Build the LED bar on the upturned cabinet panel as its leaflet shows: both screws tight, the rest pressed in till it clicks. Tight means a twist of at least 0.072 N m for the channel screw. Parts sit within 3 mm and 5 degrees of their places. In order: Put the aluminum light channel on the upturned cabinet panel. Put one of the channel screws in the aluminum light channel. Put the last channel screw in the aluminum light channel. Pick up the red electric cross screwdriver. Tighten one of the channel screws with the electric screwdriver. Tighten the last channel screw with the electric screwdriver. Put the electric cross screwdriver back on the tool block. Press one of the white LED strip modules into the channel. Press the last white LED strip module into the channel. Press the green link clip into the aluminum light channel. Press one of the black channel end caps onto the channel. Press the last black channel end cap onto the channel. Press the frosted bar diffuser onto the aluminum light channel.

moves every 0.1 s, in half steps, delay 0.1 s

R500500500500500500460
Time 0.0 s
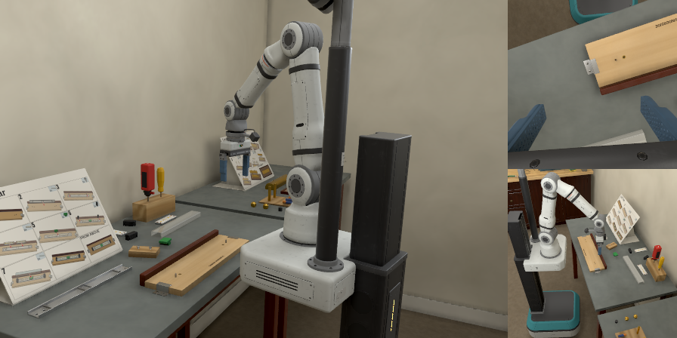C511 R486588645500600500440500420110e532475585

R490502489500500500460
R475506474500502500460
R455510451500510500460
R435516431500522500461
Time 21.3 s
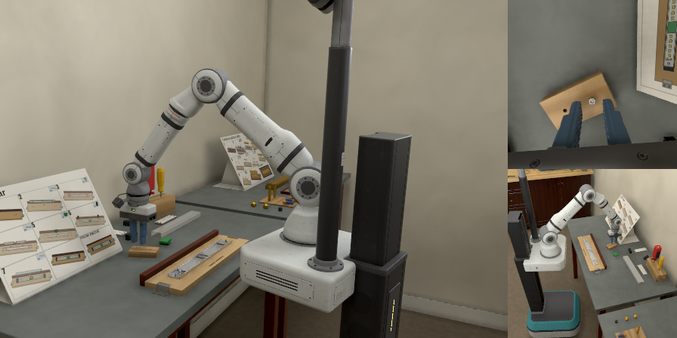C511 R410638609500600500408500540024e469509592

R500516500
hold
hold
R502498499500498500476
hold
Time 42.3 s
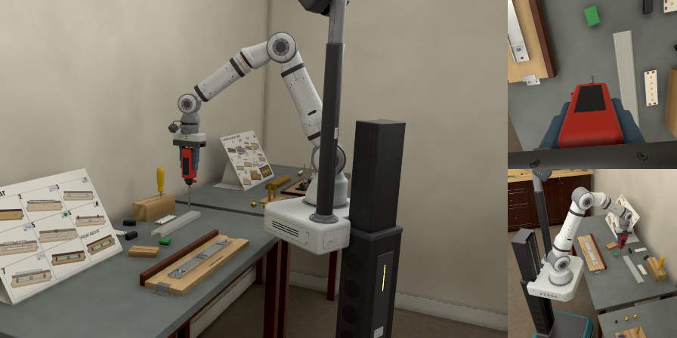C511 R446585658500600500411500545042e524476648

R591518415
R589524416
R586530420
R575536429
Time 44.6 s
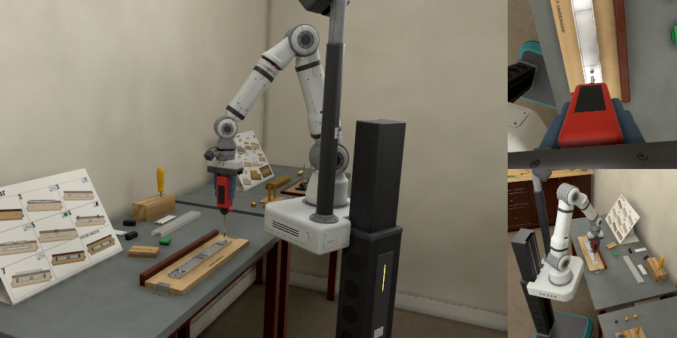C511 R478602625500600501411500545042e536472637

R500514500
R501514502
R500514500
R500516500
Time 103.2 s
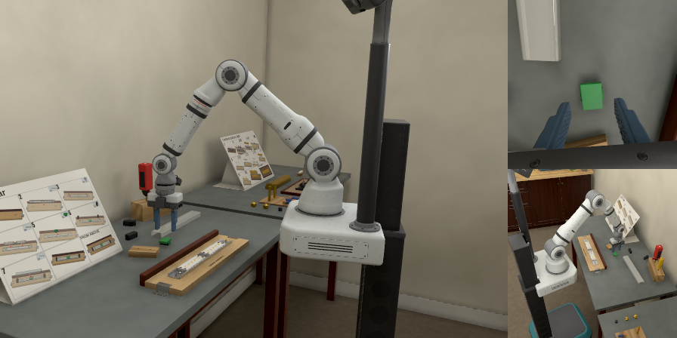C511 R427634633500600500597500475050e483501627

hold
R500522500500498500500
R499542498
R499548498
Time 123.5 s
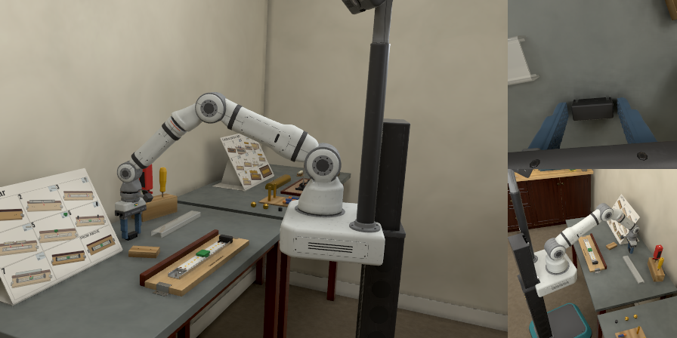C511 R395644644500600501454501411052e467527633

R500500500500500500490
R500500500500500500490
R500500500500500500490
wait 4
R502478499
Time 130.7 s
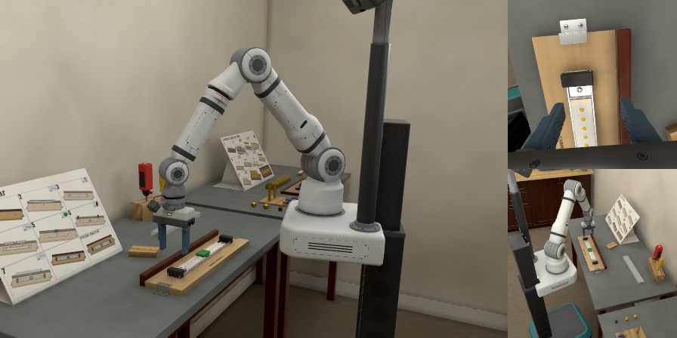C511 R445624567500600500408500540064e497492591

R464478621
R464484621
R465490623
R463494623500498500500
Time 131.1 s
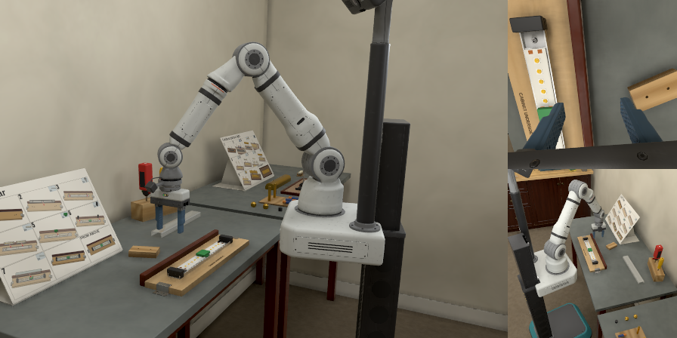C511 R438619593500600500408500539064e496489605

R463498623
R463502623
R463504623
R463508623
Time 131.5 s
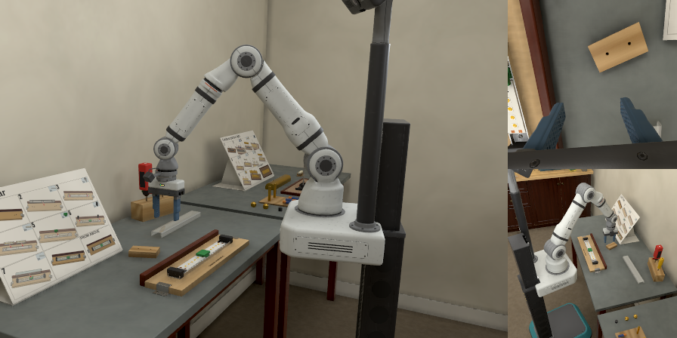C511 R430618619500600499408500538064e493491619

R463512623
R466516615502498499500
R468520606
R476524582
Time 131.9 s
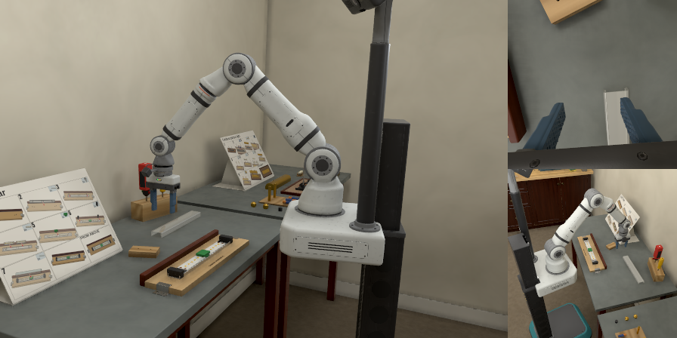C511 R423620645500600500407500538064e488497633

R486526551
R493518523
R496508506
R500502500
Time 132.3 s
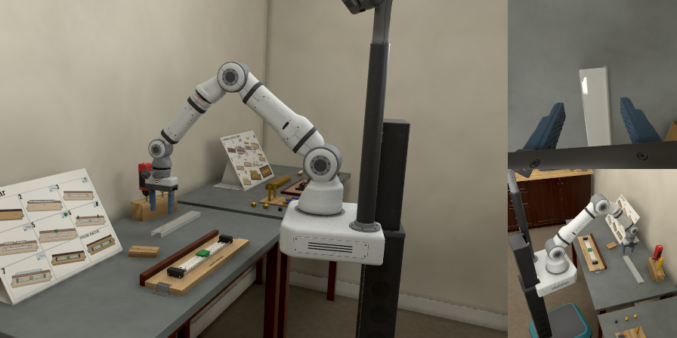C511 R419625658500600500407500537064e484502640

hold
hold
hold
R506508517
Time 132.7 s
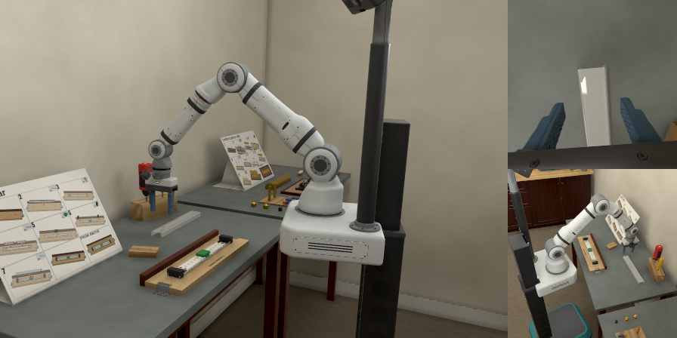C511 R419626658500600500407500537064e484503640

R514518535
R524532560
R527540576
R530546583
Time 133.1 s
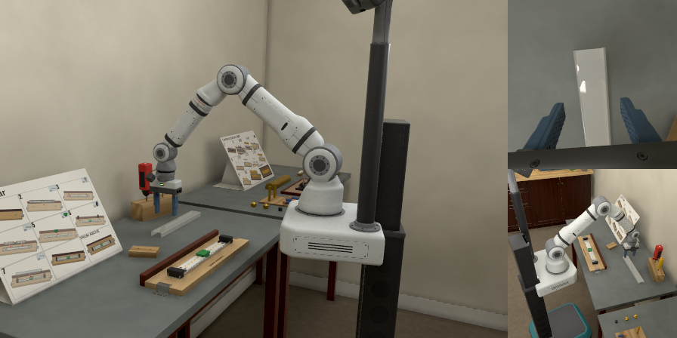C511 R422630667500600500407500537064e483504644

R529544581500498500500
R524542566
R517538545
R508534523
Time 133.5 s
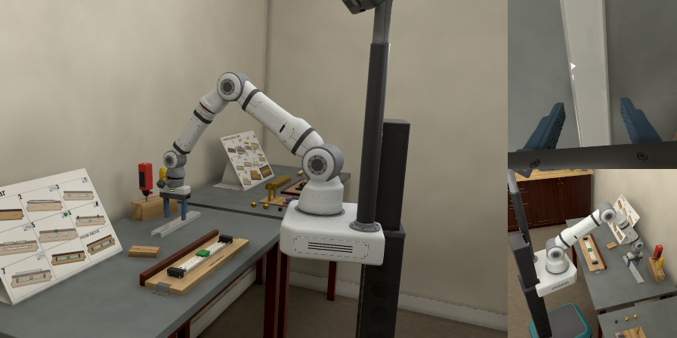C511 R428640683500600500407500537064e483510655

R503530507
R500518500
hold
hold
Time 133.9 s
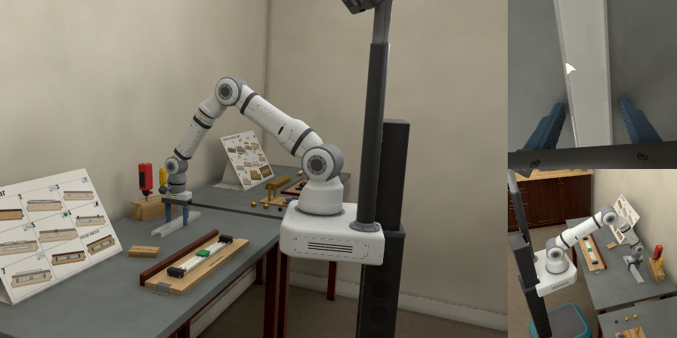C511 R429645684500600500407500537064e481515658

R502500499500500500493
hold
hold
R500498500500500500493
hold
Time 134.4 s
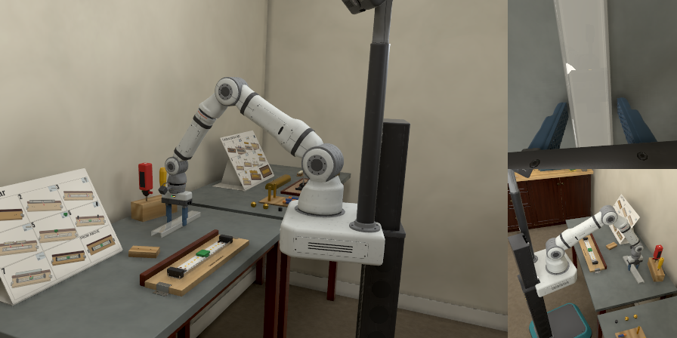C511 R429645684500600500407500537057e481515657

R500500500500500500493
hold
R500500500500500500493
hold
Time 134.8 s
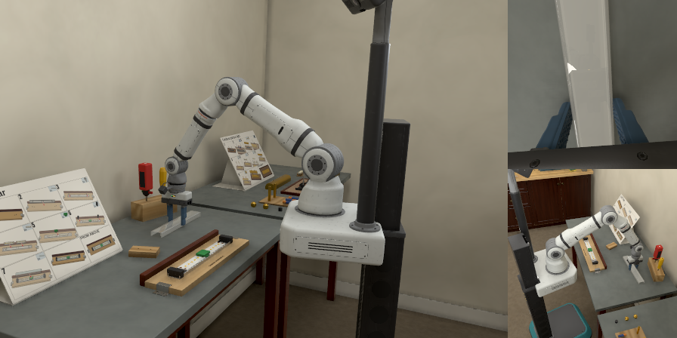C511 R429645684500600500407500537046e481515657

hold
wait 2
R502478499
R503452492
R511432462
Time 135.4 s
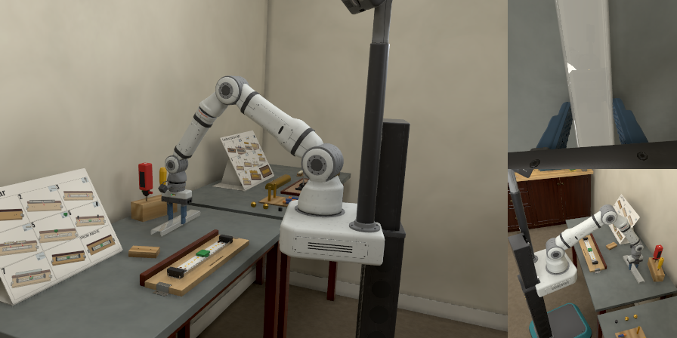C511 R429642684500600500407500537045e482514657

R518428430
R525440402500502500500
R529458387
R532472379
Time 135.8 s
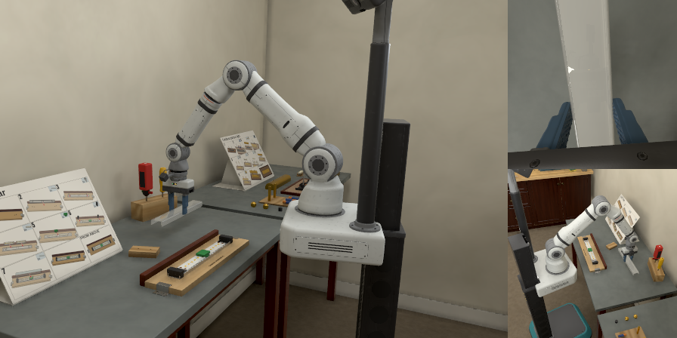C511 R433629668500600500407500537045e488501648

R533480376
R533486376498502501500
R533492376
R533496376499502498500
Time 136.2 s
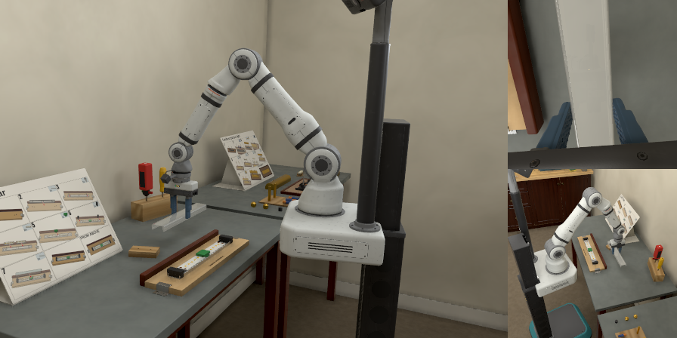C511 R439625642499600500408499538045e493492633

R533500376499502498500
R531504377
R532508379
R529514387500502500500
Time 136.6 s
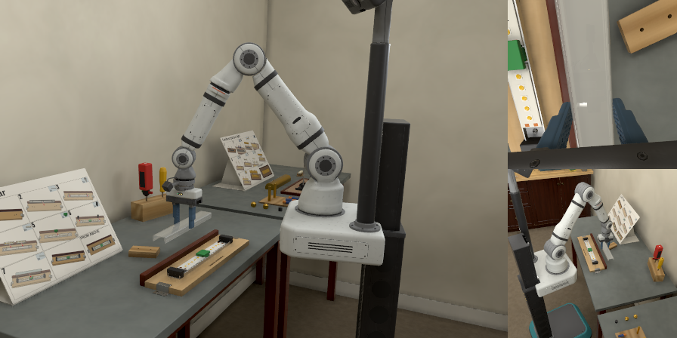C511 R446625615500600500408500539045e495488618

R524518400
R516522431
R511522462
R504514485
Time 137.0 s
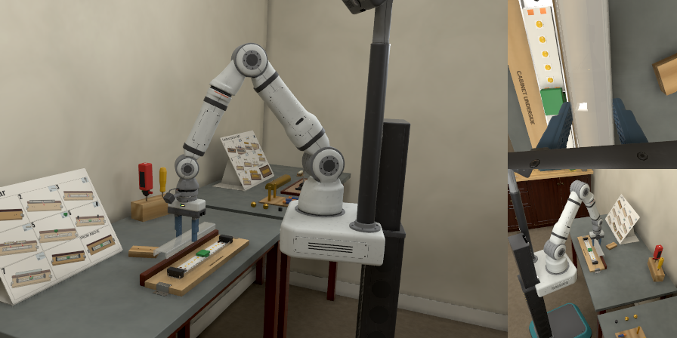C511 R450630597500600501408500540045e495489606

hold
hold
hold
R523500498502500499500
R548502493504500498500
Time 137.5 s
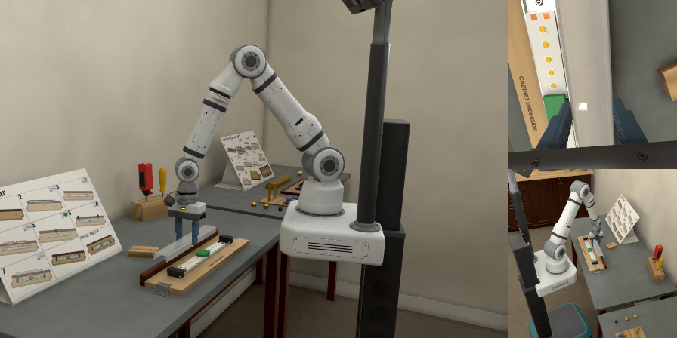C511 R451631596500600500408500540045e494490605

R560502492505500497500
R558504493507500497500
R538514496
R516522497
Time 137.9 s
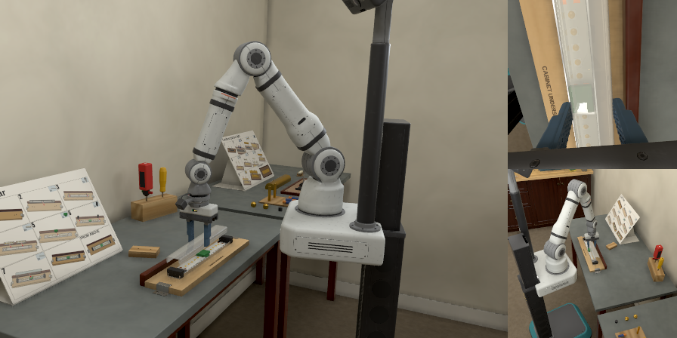C511 R462632594502600504408500540045e498488602

R503516496
R499508494
R499504494498500501500
R499510498496500502500
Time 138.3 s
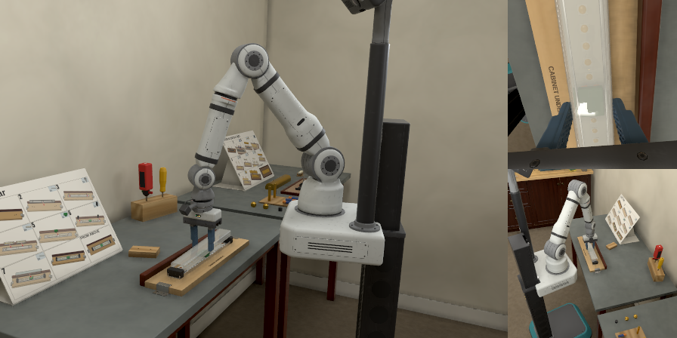C511 R464635593502600505408500540045e496490600

R498514501495500503500
R501514502495500503500
R501514502496500502500
R501512502496500502500
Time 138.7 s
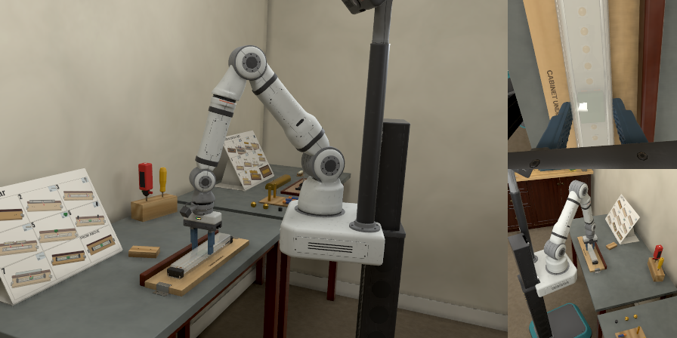C511 R463638593501600501408500540045e494492601

R501508502
hold
hold
R501508502
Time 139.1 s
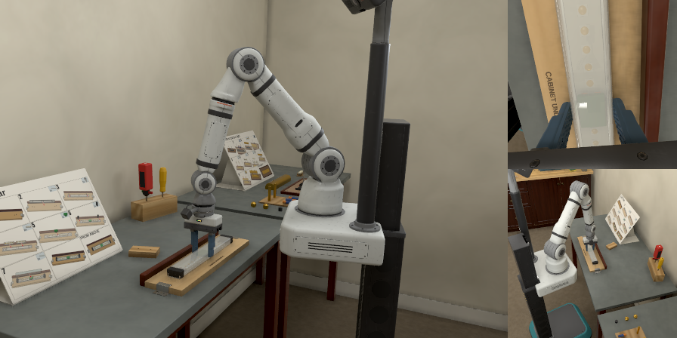C511 R464639593500600500408500540045e493493601

R501514502
R501520502
R501524502
R501524502
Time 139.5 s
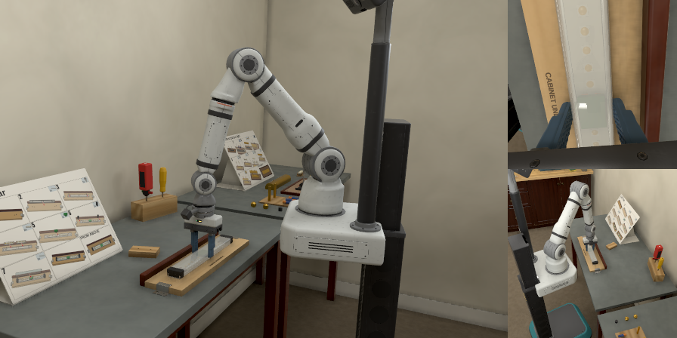C511 R463640593500600500408500540045e492493601

hold
hold
R501508502
R501496502
R501494502
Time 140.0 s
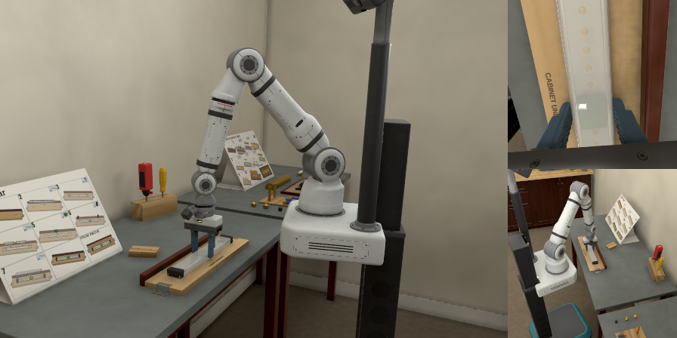C511 R463640593499600499408500540045e492493601

hold
hold
R501494502502500499513
hold
hold
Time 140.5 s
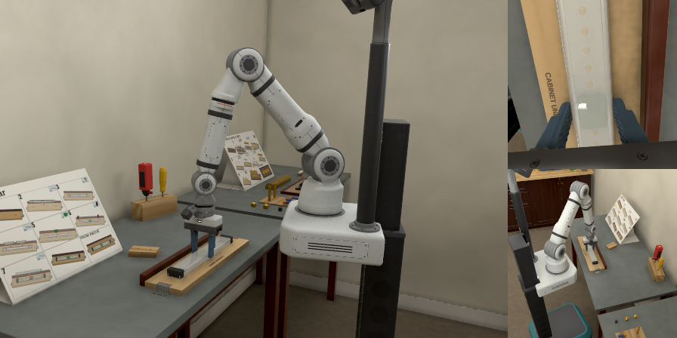C511 R464639593499600500408500540051e493493601

hold
R499490498
R500470500
R500450500500484500500
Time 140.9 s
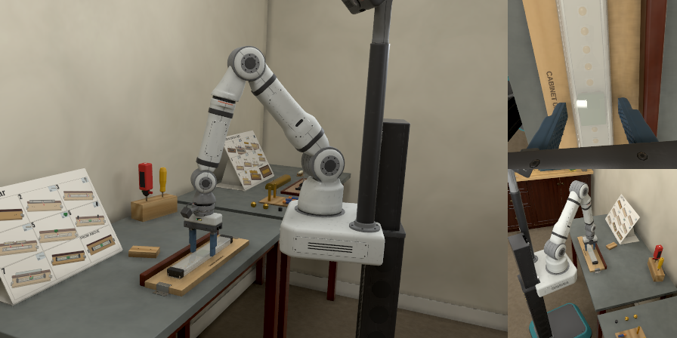C511 R463637593500600500408500540058e494492601

R502442499500460500500
R502440499500438500532
R503442501499422498500
R503442501499414498500
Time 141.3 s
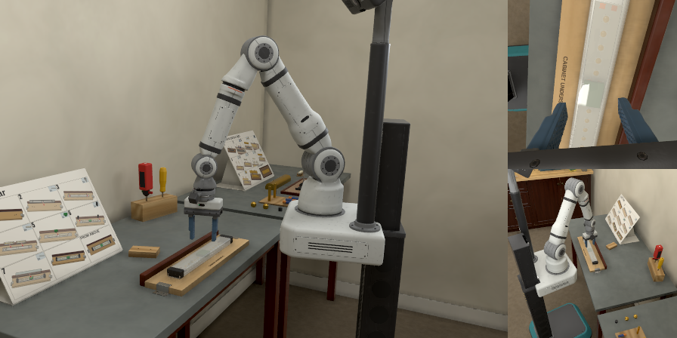C511 R464625593499600500400499507058e503484604

R504444498500412500500
R505446497500412500500
R508446498500414500500
R508448498500416500500
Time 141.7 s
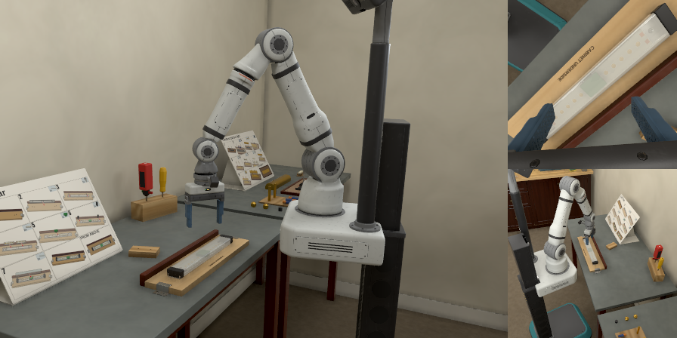C511 R465613593500600500416500446090e514478606

R508454498500418500500
R509462496500434500500
R509472496499458498500
R507482497501478497500
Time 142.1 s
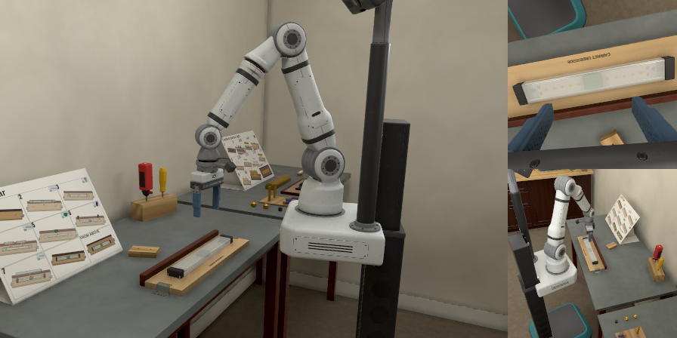C511 R467604592499600500455499411090e523474609

hold
hold
hold
hold
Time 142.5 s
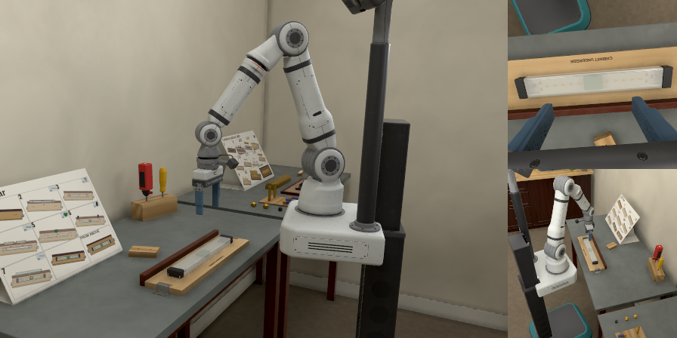C511 R467602592500600500460500408090e525473609

hold
hold
hold
hold
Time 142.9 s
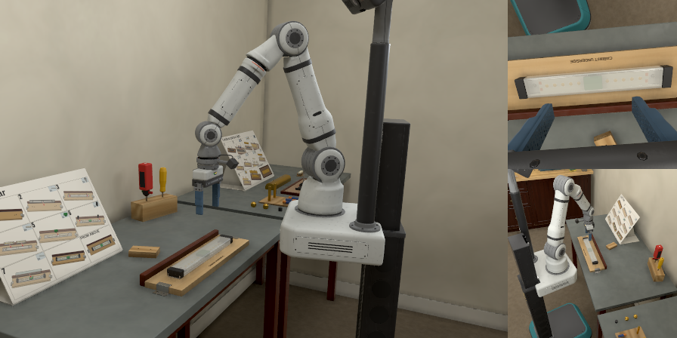C511 R467602592500600500460500408090e525473609

hold
hold
hold
hold
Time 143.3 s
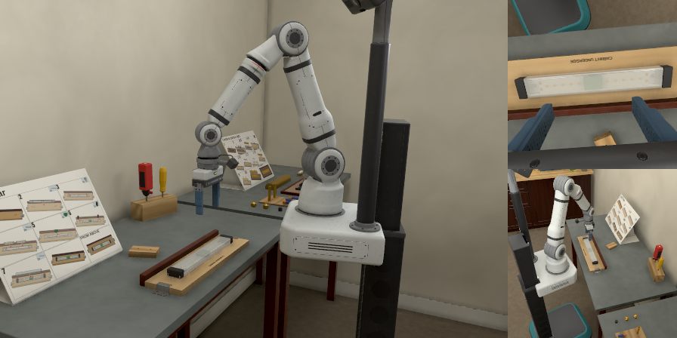C511 R467602592500600500460500408090e525473609

done
